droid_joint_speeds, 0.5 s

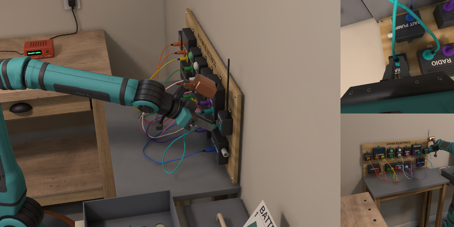R joints 8 -8 106 32 32 -39, 748 -31 209, 80 17 -58, -21 98 0, 14. Camera 698 -1391 1088, -4 85 -52, 100 3 -3

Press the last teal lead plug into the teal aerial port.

[-0.02, 0.04, -0.02, 0.05, -0.06, -0.03, 1.00]
